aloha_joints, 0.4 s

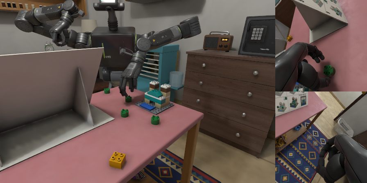R joints 150 60 -83 141 103 -113 107, 357 -240 233, 0 0 -100, 87 -50 0, 0, tips 18 40 105, 20 54 107, 7 45 63, -10 43 56, -22 41 51. L joints 133 47 -121 119 70 -46 54, 537 133 50, -1 0 -100, -88 47 1, 47, tips 15 -16 124, 24 -78 125, 6 -78 125, -10 -40 66, -22 -39 59. Torso joints 103. Base. Camera 1223 198 317, -93 -3 -36, -3 100 0
[2.322, 0.816, -2.106, 2.068, 1.219, -0.798, 0.940, 0.49, 0.015, -0.016, 0.124, 0.024, -0.078, 0.125, 0.006, -0.078, 0.125, -0.010, -0.040, 0.066, -0.022, -0.039, 0.059, 2.625, 1.044, -1.457, 2.466, 1.790, -1.968, 1.861, 0.00, 0.018, 0.040, 0.105, 0.020, 0.054, 0.107, 0.007, 0.045, 0.063, -0.010, 0.043, 0.056, -0.022, 0.041, 0.051, 0.103, 0.000, 0.000, 0.000]

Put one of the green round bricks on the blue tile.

[2.309, 0.817, -2.108, 2.074, 1.186, -0.795, 0.961, 0.48, 0.015, -0.016, 0.124, 0.024, -0.077, 0.125, 0.006, -0.078, 0.125, -0.010, -0.040, 0.066, -0.022, -0.039, 0.059, 2.625, 1.044, -1.457, 2.466, 1.790, -1.968, 1.861, 0.00, 0.020, 0.056, 0.095, 0.023, 0.040, 0.097, 0.007, 0.045, 0.063, -0.010, 0.042, 0.057, -0.021, 0.042, 0.051, 0.103, 0.000, 0.000, 0.000]
